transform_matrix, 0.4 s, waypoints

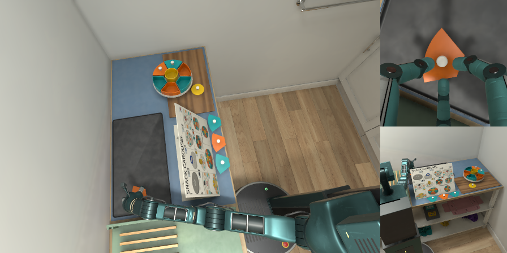R 728 -280 64, 13 -31 -94, -97 13 -18, 31, tips 0 -24 152, 21 12 152, -21 12 152. Base. Camera 425 -155 1117, -2 -37 -93, -97 21 -6
matrix: -0.184 -0.974 0.134 0.728 -0.941 0.135 -0.311 -0.280 0.285 -0.183 -0.941 0.064; gripper: 0.031; thumb: 0.000 -0.024 0.152; index: 0.021 0.012 0.152; middle: -0.021 0.012 0.152
base: 0.000 0.000 0.000

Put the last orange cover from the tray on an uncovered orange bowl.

matrix: -0.226 -0.962 0.155 0.732 -0.941 0.174 -0.290 -0.285 0.252 -0.211 -0.944 0.041; thumb: 0.000 -0.022 0.152; index: 0.020 0.012 0.152; middle: -0.020 0.012 0.152
